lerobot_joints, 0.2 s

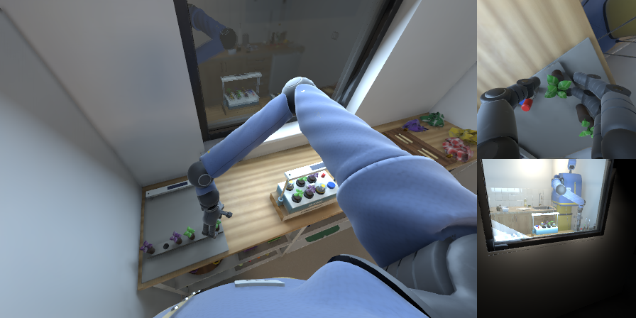R joints 85 14 -119 123 -67 -20 48, 460 22 87, 0 0 -100, -86 51 0, 60, tips 0 -42 177, 15 40 178, -15 41 178. Torso joints 929. Base. Camera 136 -20 884, 66 -14 -74, -21 -98 0
{"j1.pos": 85.2, "j2.pos": 13.6, "j3.pos": -118.6, "j4.pos": 123.4, "j5.pos": -67.2, "j6.pos": -19.8, "j7.pos": 47.7, "grip.pos": 39, "thumb_x.pos": 0.0, "thumb_y.pos": -41.9, "thumb_z.pos": 176.8, "index_x.pos": 15.2, "index_y.pos": 40.5, "index_z.pos": 178.1, "middle_x.pos": -15.2, "middle_y.pos": 40.5, "middle_z.pos": 178.0, "t1.pos": 929.4, "forward.pos": 0.0, "left.pos": 0.0, "turn_left.pos": 0.0}

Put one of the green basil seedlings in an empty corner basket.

{"j1.pos": 84.5, "j2.pos": 13.6, "j3.pos": -118.9, "j4.pos": 122.8, "j5.pos": -66.9, "j6.pos": -20.5, "j7.pos": 47.1, "grip.pos": 33, "thumb_x.pos": 0.0, "thumb_y.pos": -36.9, "thumb_z.pos": 176.8, "index_x.pos": 15.2, "index_y.pos": 36.0, "index_z.pos": 178.1, "middle_x.pos": -15.2, "middle_y.pos": 36.0, "middle_z.pos": 178.0, "t1.pos": 929.7, "forward.pos": 0.0, "left.pos": 0.0, "turn_left.pos": 0.0}
